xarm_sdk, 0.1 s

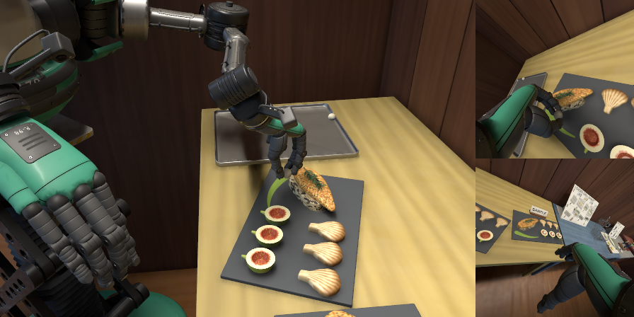R 466 -183 226, 0 0 -100, 100 0 0, 96, tips 15 -12 123, 21 106 124, 4 106 125, -13 107 122, -28 104 102. L 499 233 87, 0 1 -100, -33 -94 -1, 13, tips 15 -32 124, 24 -61 126, 6 -60 125, -10 -43 56, -22 -42 51. Base. Camera 773 -359 504, -47 72 -51, 85 52 -4
right.set_servo_cartesian([465.5, -182.5, 226.0, -180.0, 0.1, 89.9])
right.set_gripper_position(850)
right.move_thumb(15.0, -12.0, 123.1)
right.move_index(21.1, 105.6, 124.2)
right.move_middle(4.0, 106.3, 125.3)
right.move_ring(-12.5, 106.7, 121.6)
right.move_little(-28.1, 104.3, 102.2)
left.set_servo_cartesian([499.3, 233.3, 86.6, -179.4, 0.2, -19.1])
left.set_gripper_position(115)
left.move_thumb(14.8, -32.5, 124.2)
left.move_index(23.5, -60.8, 125.8)
left.move_middle(6.0, -60.2, 125.5)
left.move_ring(-10.1, -43.3, 55.7)
left.move_little(-21.7, -41.9, 50.7)
base.move(0.0, 0.0, 0.0)

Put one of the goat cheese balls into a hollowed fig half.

right.set_servo_cartesian([465.5, -182.6, 226.0, -180.0, 0.0, 89.9])
left.set_servo_cartesian([508.7, 186.7, 78.7, -179.9, 0.0, -24.7])
left.set_gripper_position(2)
left.move_thumb(15.8, -41.5, 121.6)
left.move_index(22.5, -55.4, 123.7)
left.move_middle(6.0, -56.9, 124.2)
left.move_ring(-10.0, -42.9, 55.7)
left.move_little(-21.1, -41.6, 51.0)
